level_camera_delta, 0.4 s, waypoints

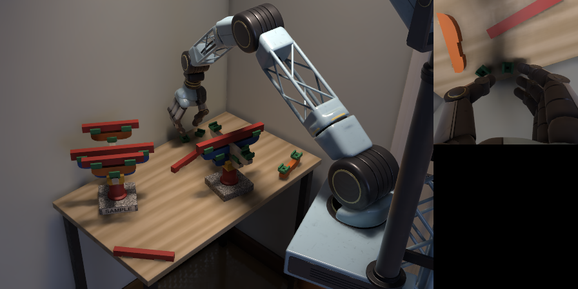R -95 1138 1835, -12 99 10, -91 -7 -41, 42, tips 0 -33 176, 30 31 178, 0 32 178, -30 30 177. Camera 1226, 1 56 83, 100 -1 0

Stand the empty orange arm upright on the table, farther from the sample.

R547496493500500500502t500499501i500502500m500501500r500501500
